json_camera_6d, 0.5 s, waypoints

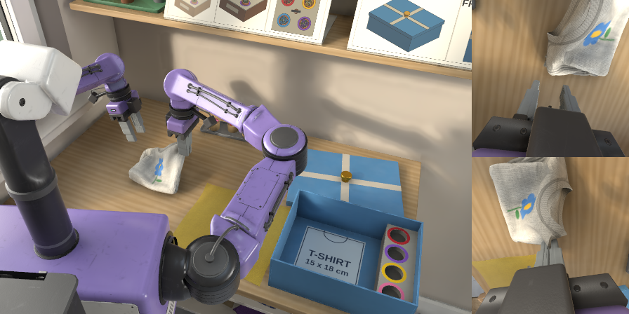R -142 -21 1181, -4 76 65, 37 -59 72, 5. L -301 -72 1269, 21 80 56, -37 59 -72, 39. Base. Camera 841, 1 -77 -64
{"right": {"position": [-0.142, -0.021, 1.181], "rotation": [-0.930, -0.265, 0.257, 0.367, -0.593, 0.717], "gripper": 0.005}, "left": {"position": [-0.301, -0.072, 1.269], "rotation": [0.906, 0.052, -0.421, -0.367, 0.592, -0.717], "gripper": 0.039}, "base": [0.000, 0.000, 0.000]}

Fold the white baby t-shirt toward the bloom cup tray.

{"right": {"position": [-0.154, -0.031, 1.154], "rotation": [-0.930, -0.265, 0.253, 0.364, -0.597, 0.715], "gripper": 0.000}, "left": {"position": [-0.301, -0.072, 1.270], "rotation": [0.908, 0.063, -0.414, -0.368, 0.592, -0.717], "gripper": 0.039}, "base": [0.000, 0.000, -0.001]}
